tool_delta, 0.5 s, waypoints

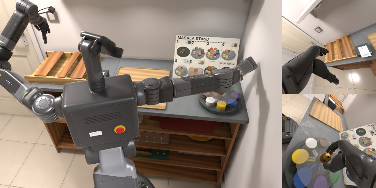R 449 947 1103, 0 100 1, -87 -1 50, 37, tips 14 20 124, 24 73 125, 6 73 125, -10 40 66, -21 39 60. L -538 588 1169, 0 100 1, 18 1 -98, 96, tips 15 12 123, 21 -106 124, 4 -106 125, -13 -107 122, -28 -104 102. Base. Camera 1053, -3 66 75, 100 5 0

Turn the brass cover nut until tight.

R500500501500500499489t501505500i500495500m500494500r500499499l500500500 L501500500 B500500500
